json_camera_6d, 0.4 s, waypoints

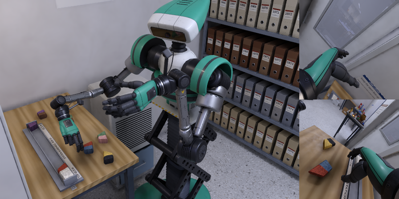R -349 218 1290, 7 91 42, 57 30 -76, 68, tips 15 5 125, 24 88 125, 6 89 126, -9 40 66, -21 39 59. L -115 -18 834, -97 1 23, 18 -57 80, 96, tips 15 12 123, 21 -106 124, 4 -106 125, -13 -107 122, -28 -104 102. Base. Camera 924, -1 -86 -51
{"right": {"position": [-0.349, 0.218, 1.290], "rotation": [0.817, -0.292, 0.497, 0.572, 0.305, -0.762], "gripper": 0.068, "thumb": [0.015, 0.005, 0.125], "index": [0.024, 0.088, 0.125], "middle": [0.006, 0.089, 0.126], "ring": [-0.009, 0.040, 0.066], "little": [-0.021, 0.039, 0.059]}, "left": {"position": [-0.115, -0.018, 0.834], "rotation": [-0.142, -0.822, -0.552, 0.180, -0.569, 0.802], "gripper": 0.096, "thumb": [0.015, 0.012, 0.123], "index": [0.021, -0.106, 0.124], "middle": [0.004, -0.106, 0.125], "ring": [-0.013, -0.107, 0.122], "little": [-0.028, -0.104, 0.102]}, "base": [0.000, 0.000, 0.000]}

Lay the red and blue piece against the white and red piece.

{"right": {"position": [-0.339, 0.210, 1.323], "rotation": [0.526, -0.219, 0.822, 0.850, 0.146, -0.505], "gripper": 0.068, "thumb": [0.015, 0.006, 0.125], "index": [0.023, 0.089, 0.126], "middle": [0.006, 0.089, 0.126], "ring": [-0.010, 0.040, 0.066], "little": [-0.021, 0.039, 0.059]}, "left": {"position": [-0.114, -0.018, 0.834], "rotation": [-0.142, -0.822, -0.552, 0.179, -0.569, 0.802], "gripper": 0.096, "thumb": [0.015, 0.012, 0.123], "index": [0.021, -0.106, 0.124], "middle": [0.004, -0.106, 0.125], "ring": [-0.013, -0.107, 0.122], "little": [-0.028, -0.104, 0.102]}, "base": [0.000, 0.000, 0.000]}
